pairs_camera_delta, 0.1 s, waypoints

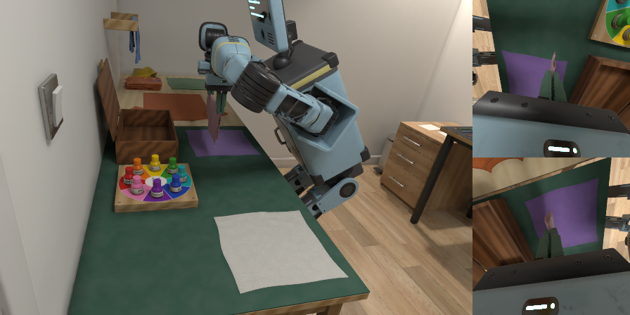R -105 -271 1316, -11 89 45, 97 -1 25, 2. L -56 -166 1122, -10 89 45, -97 2 -24, 2. Base. Camera 551, 11 -89 -44

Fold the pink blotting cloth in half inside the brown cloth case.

R: position x=-26 y=-16 z=-6 rotation rx=-0.1 ry=+0.3 rz=+0.0 grip=+1 | L: position x=-23 y=-17 z=-4 rotation rx=+0.0 ry=+0.6 rz=+0.8 grip=+1 | base forward=+0 left=+0 turn_left=+0.0
